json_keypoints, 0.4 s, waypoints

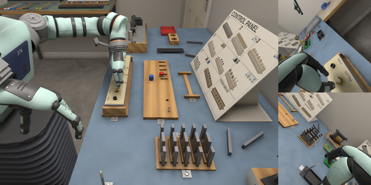R 397 -330 196, 0 0 -100, 100 0 0, 81, tips 13 -10 103, 18 89 104, 3 90 105. L 476 7 76, 1 0 -100, -16 99 0, 8, tips 13 -25 104, 13 -54 105, 5 -37 62. Base. Camera 563 -573 457, -2 81 -59, 100 1 -1
{"right": {"points": [397.4, -330.6, 316.3, 346.5, -330.3, 196.5, 447.1, -330.5, 196.0], "thumb": [12.6, -10.3, 103.3], "index": [17.8, 89.0, 104.3], "middle": [3.4, 89.6, 105.3]}, "left": {"points": [475.4, 7.1, 196.1, 473.9, 20.8, 76.1, 478.4, -6.8, 76.1], "thumb": [12.8, -24.7, 104.2], "index": [13.1, -53.8, 105.0], "middle": [5.2, -36.7, 62.0]}, "base": [0.0, 0.0, 0.000]}

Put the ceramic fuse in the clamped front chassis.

{"right": {"points": [398.1, -331.0, 315.6, 347.2, -330.7, 195.9, 447.8, -330.9, 195.3]}, "left": {"points": [622.8, -45.4, 195.7, 618.6, -31.3, 75.7, 627.4, -59.5, 75.8], "thumb": [12.6, -22.6, 104.1], "index": [12.8, -55.1, 105.0], "middle": [5.0, -36.7, 62.4]}}
